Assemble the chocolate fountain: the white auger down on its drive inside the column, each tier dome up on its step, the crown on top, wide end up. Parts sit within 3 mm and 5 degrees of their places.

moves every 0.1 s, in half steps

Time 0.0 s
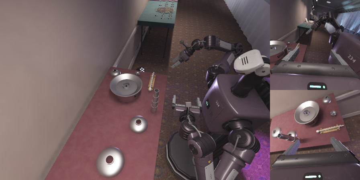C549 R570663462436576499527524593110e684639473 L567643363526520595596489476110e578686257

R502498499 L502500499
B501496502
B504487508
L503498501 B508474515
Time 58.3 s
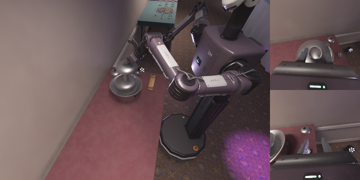C549 R513680537421558522527500596045e625590538 L481634433438570535550501586049e546594338

L476484588502510499500
L477504583501508502500
L482524567501506502500
L488538548501506502500
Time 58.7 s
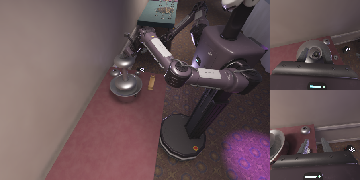C549 R513680537421558522527500596045e625590538 L475636453441570540556500583049e544593355

L495542525
L500538506
L502528499
L504516499
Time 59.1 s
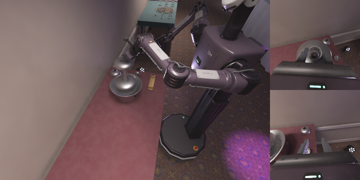C549 R513680537421558522527500596045e625590538 L474643456441570540557500582049e544597358

hold
L504500499
hold
L503498497
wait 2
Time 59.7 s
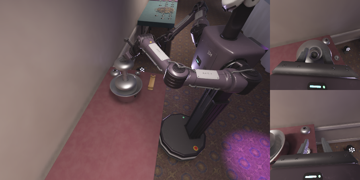C549 R513680537421558522527500596045e625590538 L474644456441570540557500582049e544598358

hold
L505496496
hold
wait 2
L501502497
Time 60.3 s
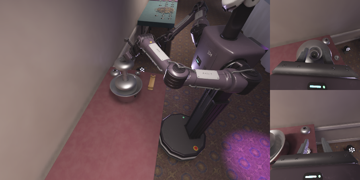C549 R513680537421558522527500596045e625590538 L474644456441570540557500582049e544598358

L503508497
L503520497
L503530497
L503540495
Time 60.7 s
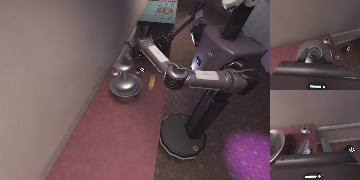C549 R513680537421558522527500596045e625590538 L474649456441570540557500582049e544600357

L503548495
L503548497502500499500
L503542497
L503532497500500500500
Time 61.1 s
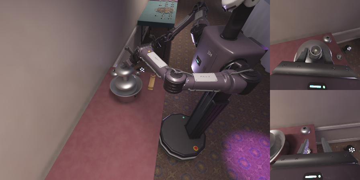C549 R513680537421558522527500596045e625590538 L474659455441570541557500582049e544606357

L503526497
L504524499
L504528499
L503536497
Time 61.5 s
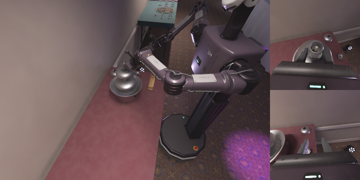C549 R513680537421558522527500596045e625590538 L474666456442570541557500582049e544609357

L503540497
L503536497
L503532497
L501524497
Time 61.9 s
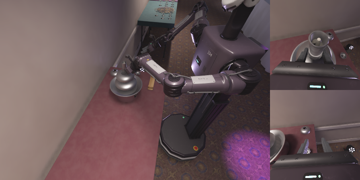C549 R513680537421558522527500596045e625590538 L474675455442570541557500582049e544613357

L503516497
L503508497
L504502499
L504500499
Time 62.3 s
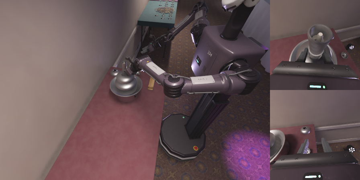C549 R513680537421558522527500596045e625590538 L474678455441570541557500582049e544614358

hold
hold
L503500497500500500517
hold
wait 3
